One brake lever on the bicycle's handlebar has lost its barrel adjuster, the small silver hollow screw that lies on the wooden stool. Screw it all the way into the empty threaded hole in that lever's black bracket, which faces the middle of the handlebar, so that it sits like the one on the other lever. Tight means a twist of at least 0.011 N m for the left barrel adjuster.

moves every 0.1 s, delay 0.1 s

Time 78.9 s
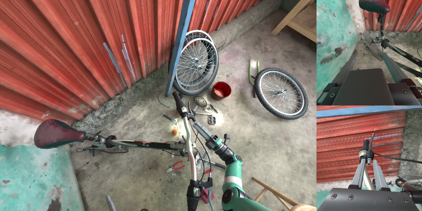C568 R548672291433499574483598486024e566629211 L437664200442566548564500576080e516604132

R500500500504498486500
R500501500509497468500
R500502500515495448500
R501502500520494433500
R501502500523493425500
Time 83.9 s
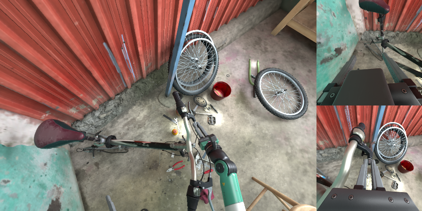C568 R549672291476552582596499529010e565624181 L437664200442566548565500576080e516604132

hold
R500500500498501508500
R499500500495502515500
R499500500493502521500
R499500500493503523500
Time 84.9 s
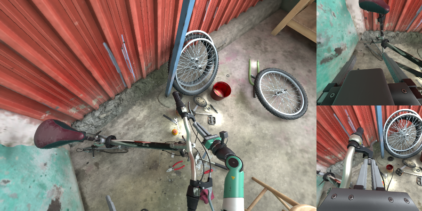C568 R549672291458548577588541523010e557625187 L437664200442566548564500576080e516604132

R499500500492503524500
R499500501492503524500
R499500501492502525500
R499499501493503525500
R499499500493503525500
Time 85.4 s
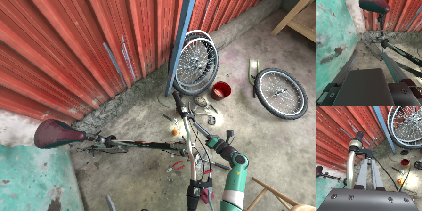C568 R549672291446539574571569515010e556627194 L437664200443566548565500576080e516604132

R499499500493503524500
R499499501493502524500
R499499501493502525500
R499499501492502525500
R499499501492503525500
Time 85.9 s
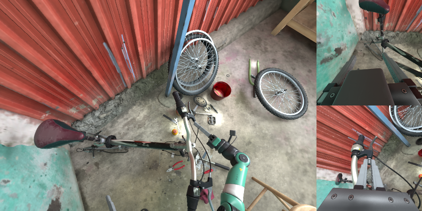C568 R549672291437527573545589506010e558628200 L437664200443566548565500576080e516604132

R499499501492503525500
R499499501493503525500
R499499501493503525500
R499499501493502524500
R499499501493502524500
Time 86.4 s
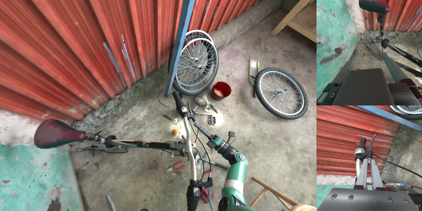C568 R549672291433513573514599495010e561629206 L437664200443566548565500576080e516604132

R499499501493502524500
R499499501493502523500
R499499501495502517500
hold
hold
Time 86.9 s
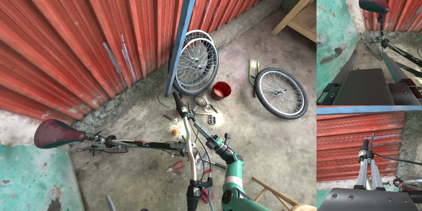C568 R549672291433500574484598486010e566629211 L437664200443566548565500576080e516604132

R499500501499500502500
R499500501500500501500
hold
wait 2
R499500500500500500515
hold
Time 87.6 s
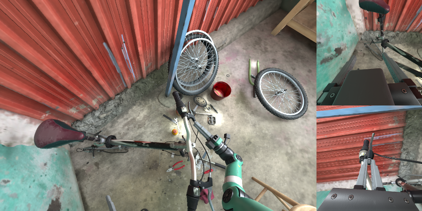C568 R549672291433499574483598486009e566629212 L437664200443566548564500576080e516604132

hold
hold
hold
hold
R500500500501500497500
R500500500505499482500
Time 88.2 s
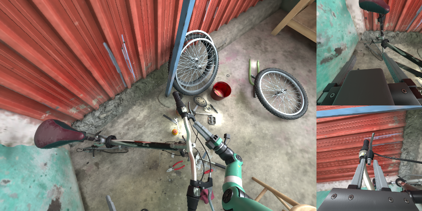C568 R548672291433499574483598486024e566629211 L437664200442566548564500576080e516604132

R499501500511497464500
R499501500517495444500
R500502500521493431500
R501501500523493424500
R503501500524493421500
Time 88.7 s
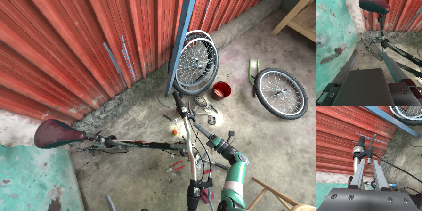C568 R548673291438529572548588506024e558628200 L437664200442566548564500576080e516604132

R504499500523493423500
R505498500522493427500
R504495501519494440500
R503494502516495455475
R501494502511497472500
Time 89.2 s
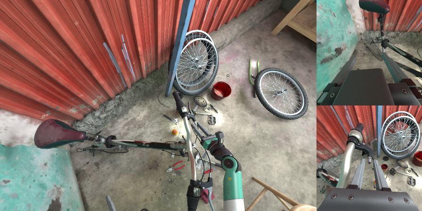C568 R549673290470553579595513527024e562624183 L437664200442566548564500576080e517604132

R500496502
hold
hold
R499499501501500500500
hold
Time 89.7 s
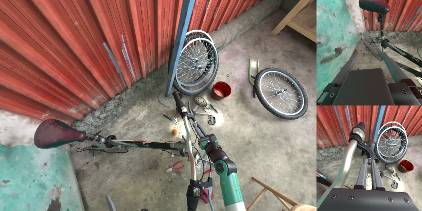C568 R549673291476552582596499529009e565624181 L437664200443566548565500576080e516604132

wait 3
R499499501498501508500
R499499501496502516500
R499499501494502522500
R499499501493503524500
R499499501493503525500
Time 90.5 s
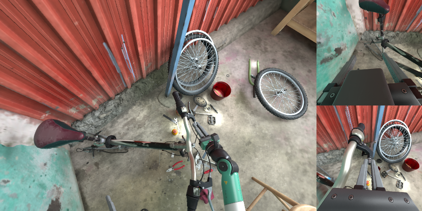C568 R549673291470552580595511528009e562624182 L437664200442566548564500576080e516604132

R499499501493503525500
R499499501493503526500
R499499501493503525500
R500500500500500500500
hold
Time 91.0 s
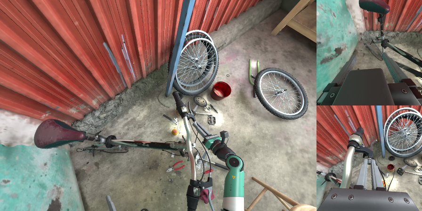C568 R549672291457547577587543523010e557626188 L437664200442566548564500576080e516604132

hold
hold
hold
R499500501500500501500
R499501500498501507500
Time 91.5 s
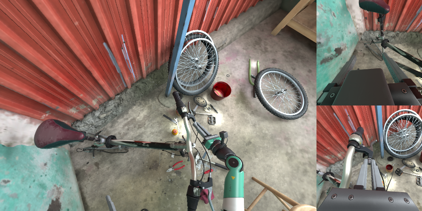C568 R549672291459549577590537524009e557625187 L437664200442566548564500576080e516604132

R499501500495501515500
R499500500493502521500
R499500500492502524500
R499500500492503525500
R499500501493502524500
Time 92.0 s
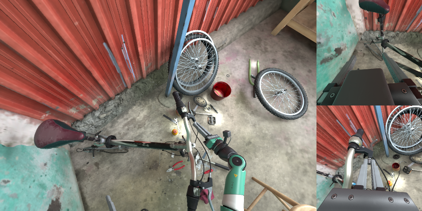C568 R549672290451544575581556520010e556627192 L437664200442566548565500576080e516604132

R499500501494502518500
hold
hold
hold
hold
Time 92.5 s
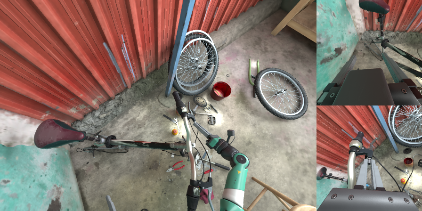C568 R549672291445539574569571515009e556627195 L437664200443566548565500576080e516604132

R499500500500500500515
hold
hold
hold
R501499500
R506496496
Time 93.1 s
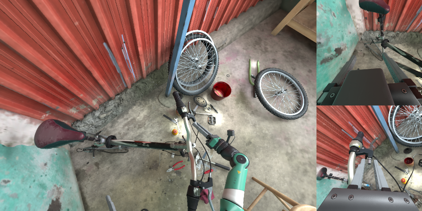C568 R548672291445539574569571515024e556627195 L437664200442566548564500576080e516604132

R512490493
R518482490
R524474489500500501540
R531468489501500501540
R537465489501500501540
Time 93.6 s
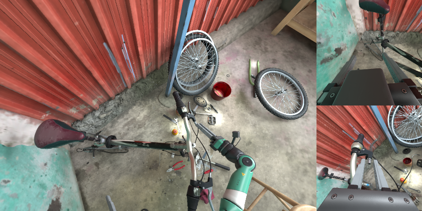C568 R553668288445539574569571515024e554627195 L437664200442566548564500576080e516604132

R537468488500501500540
R533474488500501500536
R522483490
R512491494500500500500
hold
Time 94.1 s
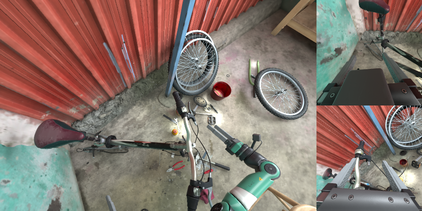C568 R565657284445538575569571514080e553628201 L437664200443566548565500576080e516604132

hold
hold
hold
hold
hold
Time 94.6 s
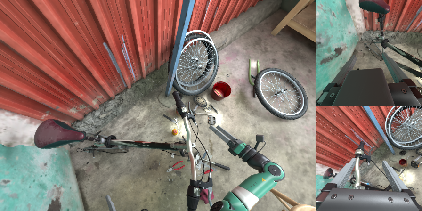C568 R567656283445538575569571514080e553628202 L437664200442566548564500576080e516604132

hold
hold
hold
hold
hold
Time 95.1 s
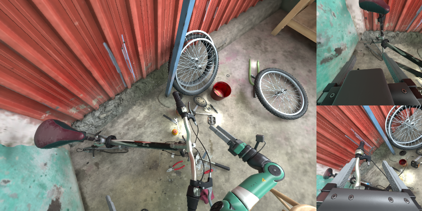C568 R567656283445538575569571514080e553628202 L437664200442566548564500576080e516604132

done
